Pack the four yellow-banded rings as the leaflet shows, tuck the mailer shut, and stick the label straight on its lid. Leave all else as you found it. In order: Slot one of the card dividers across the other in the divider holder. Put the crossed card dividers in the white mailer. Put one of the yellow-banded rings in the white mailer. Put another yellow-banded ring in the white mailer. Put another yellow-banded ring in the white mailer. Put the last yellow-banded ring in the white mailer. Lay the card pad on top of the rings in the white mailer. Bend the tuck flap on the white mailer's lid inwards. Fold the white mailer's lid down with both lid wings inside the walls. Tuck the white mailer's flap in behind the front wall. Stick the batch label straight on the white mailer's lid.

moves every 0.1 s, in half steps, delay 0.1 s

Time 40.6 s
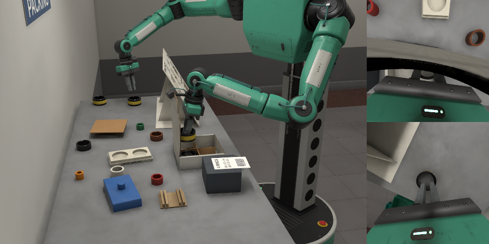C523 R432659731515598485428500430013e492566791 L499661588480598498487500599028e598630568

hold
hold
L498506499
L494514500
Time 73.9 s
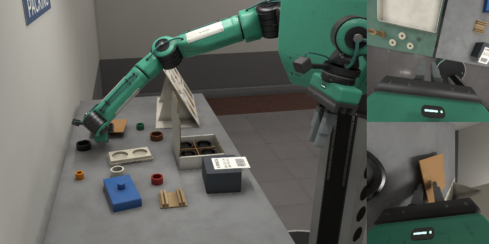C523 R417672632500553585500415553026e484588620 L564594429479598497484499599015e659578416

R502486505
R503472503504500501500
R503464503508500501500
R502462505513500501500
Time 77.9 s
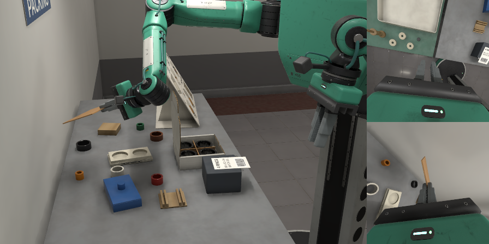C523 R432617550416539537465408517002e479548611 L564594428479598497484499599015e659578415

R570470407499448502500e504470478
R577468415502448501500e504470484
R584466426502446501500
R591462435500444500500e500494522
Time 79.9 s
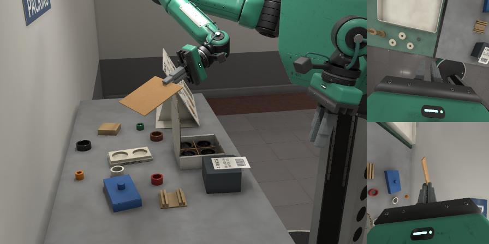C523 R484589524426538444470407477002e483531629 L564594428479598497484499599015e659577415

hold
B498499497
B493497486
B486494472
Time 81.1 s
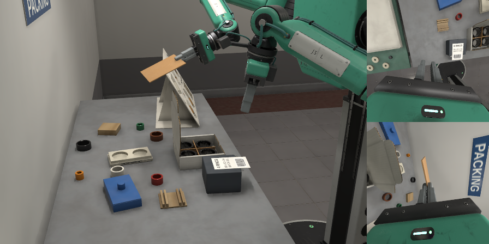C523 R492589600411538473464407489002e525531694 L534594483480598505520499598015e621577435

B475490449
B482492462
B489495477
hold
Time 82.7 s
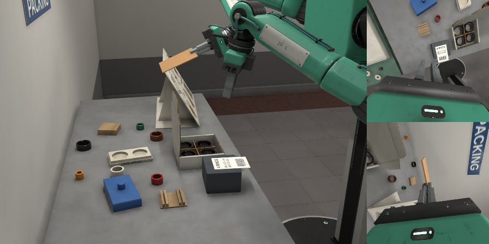C523 R505588614408538486463407494002e545529709 L528594506480598508533499594015e605577449

R569510403500502500500e449510365
R581526424e458526370
R588544441e465542379
R582568460e473562390
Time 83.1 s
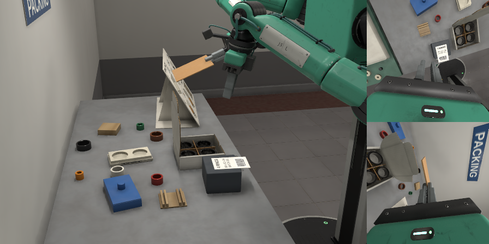C523 R520592594408538487462408495002e534530680 L528594506480598508533499594015e605577449

R567590472e478580404
R544604483e487586423
R523614487e491586445
R501616490e497584462
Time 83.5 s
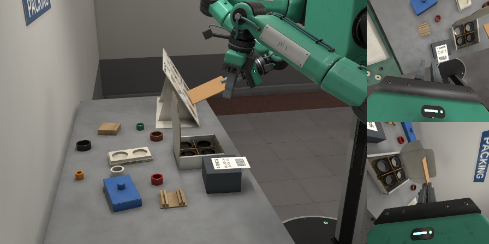C523 R532612588408538487463407495002e529546659 L528594506480598508533499594015e605577449

R485616490500500500500e501576474
R471614489e502570486
R462608488e505564489
R463590490e505552493
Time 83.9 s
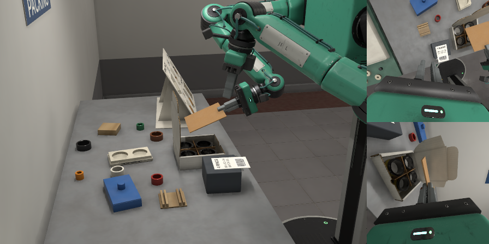C523 R526640585408537488463407495002e530566651 L528594506480598508533499594015e605578449

R469566492e505544505
R481534496e503530512
R494510503
hold
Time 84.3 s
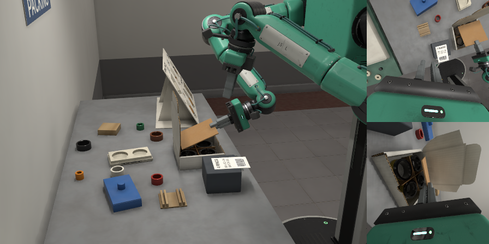C523 R521649583408538488463407495002e530573652 L528594506480598508533499594015e605577449

R502498502
hold
hold
hold
R500498502
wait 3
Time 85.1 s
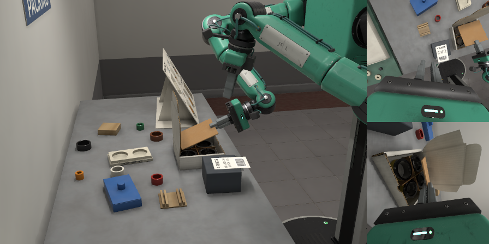C523 R521649583408538487462407495002e530573652 L528594506480598508533499594015e605577449

R499506494500498500500e502512502
R498516486500496500500e504526503
R499524490e507542511
R502526498e509548521
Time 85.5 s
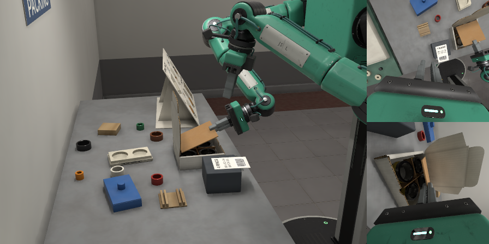C523 R521652581409538486462408494002e531575652 L528594506480598508533499594015e605577449

R500522502e509542521
R502514502500500498518e506528517
R500508502501500488500
R500508502503500475516
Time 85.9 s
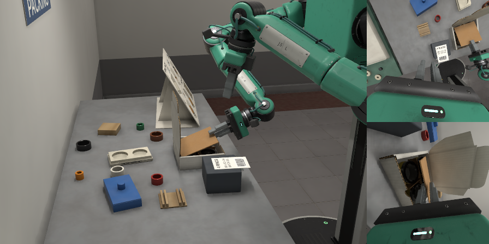C523 R521656581409540486461408494019e532584656 L528594506480598508533499594015e605577449

R504514503506500467500
R508524503506500463500
R510526503506500463500
R511524505506500465500e496484517
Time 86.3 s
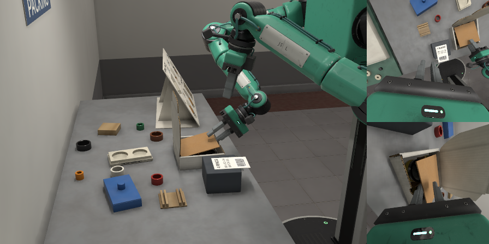C523 R521661581421561488440421491026e532582662 L528594506480598508533499594015e605577449

R513510505504500469500
R514496502503500477500
R517484504500500486500
R515482506
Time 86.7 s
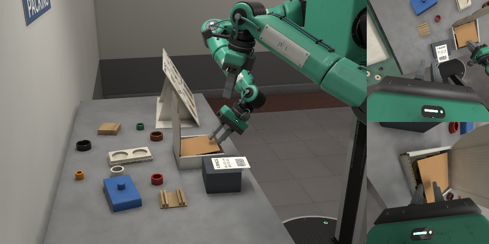C523 R524662582435575490426434488026e531579665 L528594506480598508533499594015e605577449

R511488505500500498500
hold
hold
hold
R519474504 L482510520500504500500
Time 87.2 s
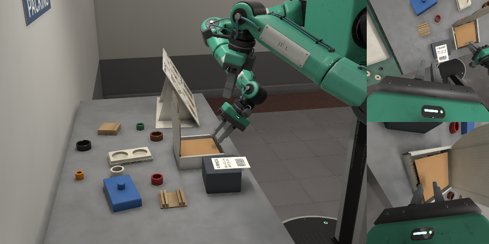C523 R525660582436577490424436489026e531577666 L528594506480598508533499594015e605577449

R532452514500500498500 L461522541498508500500
R506440546499498492500e497450555 L441532564496514498500
R471440578498498484505e503430604 L431534579496520497507
R453436596497498478500e516424633 L428530591496526497500
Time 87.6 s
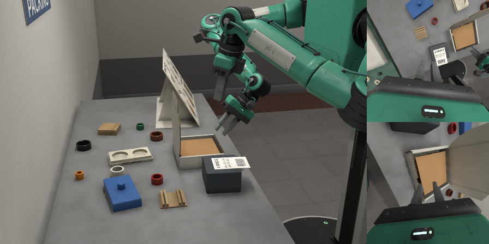C523 R528652586438578490423437488026e530572671 L520599513482598508539500592015e596580455

R453436598495498478506e529424638 L431522593494532497507
R455434594495498478500 L439514594494538497500
R457436592497498478503 L447510595494542497507
R454434590496498480500 L453506596492544497500e427482583
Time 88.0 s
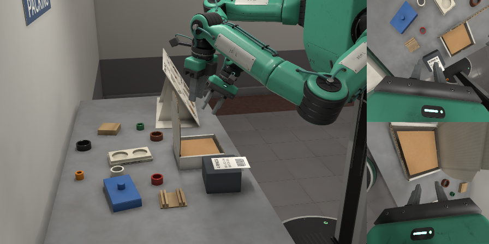C523 R518639606451586486414450488037e536556699 L505605532487599508559501581029e578583470

R454438590496498480500 L457506596491546495504e434478585
R461446579498498482500 L463506597491550495500
R471458560498500486500 L469510596491550495500
R485476530 L471512594491550495500
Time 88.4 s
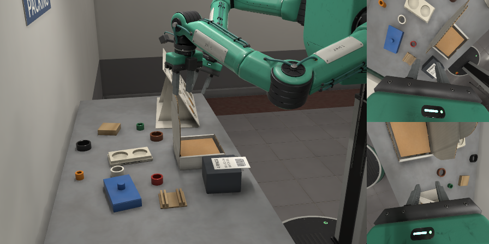C523 R509626625464592483408462488040e549546720 L496606553494600505583502556040e563579488

R497490508500500498500 L475514590491550495500
L481514577494544497500
L489512558496534497500
L498506531498518498500
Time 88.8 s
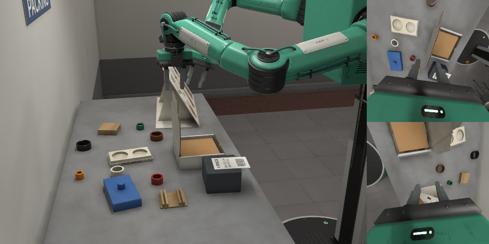C523 R506623629468593483407465488040e552545723 L490610574500600500598500520040e553575510

L501500510
hold
hold
hold
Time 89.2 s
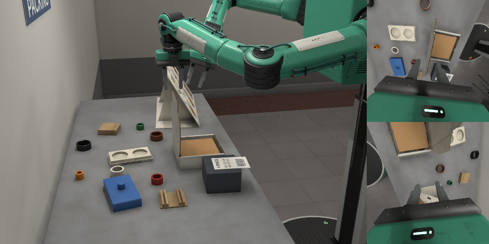C523 R506623629467593483407465488040e552545723 L489611577500600500599500515040e553575512

hold
L504498498
L503498496
R503498496
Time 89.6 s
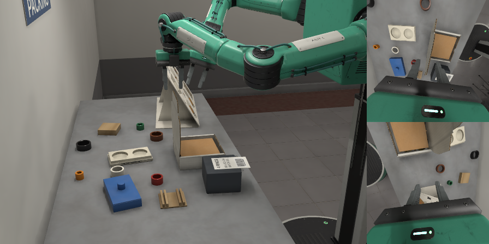C523 R506623629467593483407465488040e552545723 L489611577500600500599500515040e553575512

hold
hold
R502498500
L506506501
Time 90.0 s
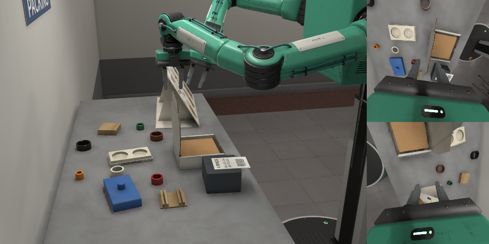C523 R506623629467593483407465488040e551545723 L489611576500600500599500515040e553575512

L511522507
L513536507500502500490
L508546503
L504542500500500500481
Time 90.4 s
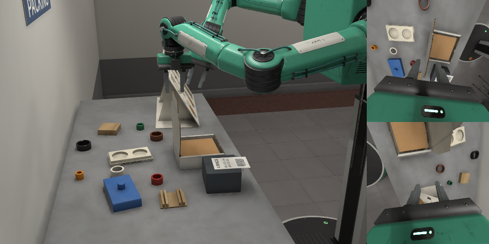C523 R506623629467593483407465488040e551545723 L490615578500600500599500515039e553578512

L502532498
L502518500500500502480
hold
L504500498
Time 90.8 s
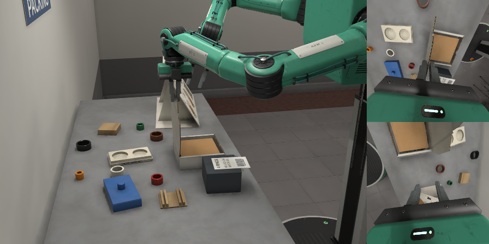C523 R506623629467593483407465488040e551545723 L491623578500600499599500515003e554581512

hold
L506500499499500510500e505498487
L514502500496500531500
L526504501492500553500
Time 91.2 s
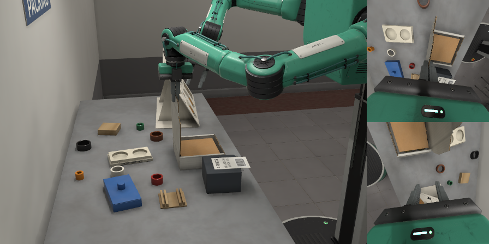C523 R506623629467593483407465488040e551545723 L491623578497600499599503515002e555581510

L534506502491500572500
L536510502488500580500
L535512504488502582500
L531514504488502580500
